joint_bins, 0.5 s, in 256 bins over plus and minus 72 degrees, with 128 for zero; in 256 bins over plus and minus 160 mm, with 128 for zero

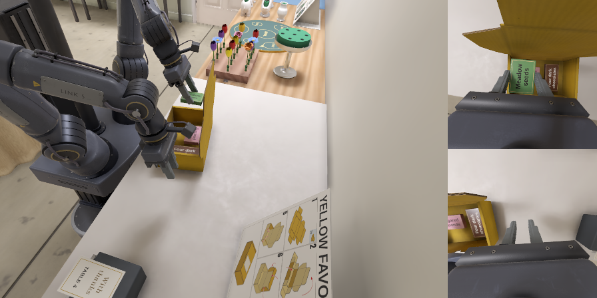R joints -30 2 -21 111 -23 61 10, 400 -229 142, 20 2 -98, 11 -99 0, 25. L joints -37 3 9 119 -40 60 68, 356 75 167, 44 2 -90, 9 -100 1, 53. Torso joints 367. Base. Camera 602 -618 686, -12 67 -73, 97 23 6

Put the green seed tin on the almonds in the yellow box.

128 128 128 128 128 128 128 58 118 146 120 135 111 114 157 111 128 128 128 128
